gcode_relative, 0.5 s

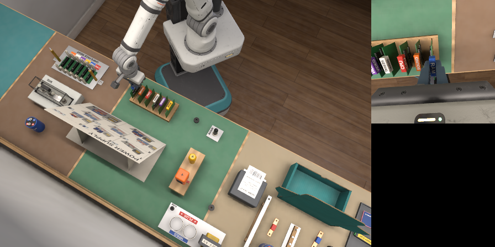R 197 -392 933, 0 0 -100, -81 -59 0, 11. Base. Camera 797 -416 2080, -28 13 -95, 41 91 0

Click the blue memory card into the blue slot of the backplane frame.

G91 G1 X-19.0 Y-17.5 Z90.5 A-0.1 B0.0 C-3.8 S0.2
